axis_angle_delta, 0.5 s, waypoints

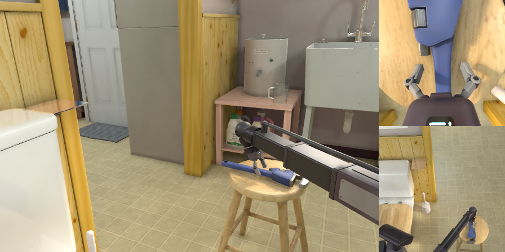R 578 523 522, -6 -45 -89, -99 14 0, 70. Camera -566 349 1120, 86 38 -32, 40 -92 -3

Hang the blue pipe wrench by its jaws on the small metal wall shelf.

position: 0.0 0.0 0.0; rotation: 0.55 -0.01 -0.83 0.1; gripper: 1.7
